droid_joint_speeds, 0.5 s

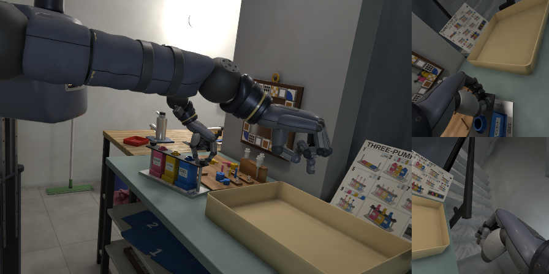R joints 94 62 -97 96 41 -40 61, 685 -330 298, 43 1 -90, 90 0 43, 0, tips 21 44 80, 18 47 124, 6 44 75, -10 40 66, -22 39 60. L joints 97 52 -123 125 36 -61 94, 484 199 127, 1 0 -100, -100 0 -1, 11, tips 29 -35 122, 22 -63 124, 5 -57 123, -10 -42 56, -22 -42 51. Torso joints 787. Base. Camera 508 -893 456, -2 98 -22, 99 5 12

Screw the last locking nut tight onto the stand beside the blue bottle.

[0.00, 0.00, 0.00, 0.01, 0.00, -0.01, 0.00, 1.00, 0.000, 0.000, 0.000, 0.000, 0.000, 0.000, 0.000, 0.000, 0.000, 0.000, 0.000, 0.000, 0.000, 0.000, 0.000, 0.00, 0.02, 0.00, 0.00, 0.00, 0.03, -0.05, 1.00, 0.011, 0.022, 0.011, 0.003, -0.014, 0.005, 0.000, -0.008, 0.005, -0.001, 0.000, 0.000, 0.000, 0.000, 0.000, 0.000, 0.000, 0.000, 0.000]
